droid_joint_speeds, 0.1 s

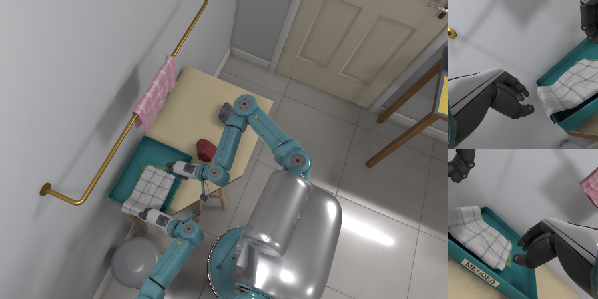R joints 86 41 -102 133 7 -91 99, 494 -127 906, 40 0 -92, 92 0 40, 20, tips 15 30 124, 21 65 126, 4 64 126. L joints 88 29 -101 129 12 -97 101, 496 73 920, 41 0 -91, -91 0 -41, 20, tips 15 -29 125, 21 -65 125, 4 -64 125. Torso joints 257. Base. Camera 251 268 2213, 7 -40 -91, -92 -38 10

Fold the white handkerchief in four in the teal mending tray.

[0.00, -0.02, 0.00, -0.06, 0.02, 0.04, -0.01, 0.79, 0.000, 0.000, 0.000, 0.000, 0.000, 0.000, 0.000, 0.000, 0.000, 0.00, 0.02, 0.00, -0.04, 0.01, 0.06, -0.01, 0.79, 0.000, 0.000, 0.000, 0.000, 0.000, 0.000, 0.000, 0.000, 0.000, 0.000, 0.048, 0.027, -0.17]
